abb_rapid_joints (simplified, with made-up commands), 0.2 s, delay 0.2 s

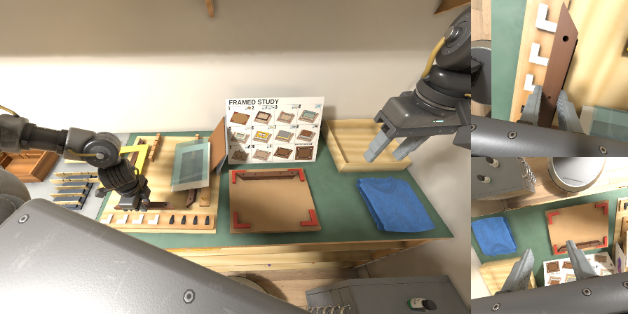R joints 133 24 -113 117 -68 32 157, 450 -170 462, 0 0 -100, -42 91 0, 50. L joints 75 73 -119 124 -54 -27 63, 292 438 96, 1 0 -100, 94 34 1, 24. Torso joints 834. Base. Head 20 52. Camera 120 26 763, 58 21 -79, 34 -94 0
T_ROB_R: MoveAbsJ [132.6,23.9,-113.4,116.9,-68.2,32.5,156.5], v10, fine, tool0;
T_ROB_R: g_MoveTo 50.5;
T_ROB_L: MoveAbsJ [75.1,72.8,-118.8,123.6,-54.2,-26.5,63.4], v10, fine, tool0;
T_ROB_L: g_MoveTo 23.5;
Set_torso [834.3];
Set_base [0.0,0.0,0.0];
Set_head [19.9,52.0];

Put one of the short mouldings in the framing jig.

T_ROB_L: MoveAbsJ [78.3,58.0,-119.4,133.3,-63.4,-30.6,66.8], v300, fine, tool0;
T_ROB_L: g_MoveTo 0.0;
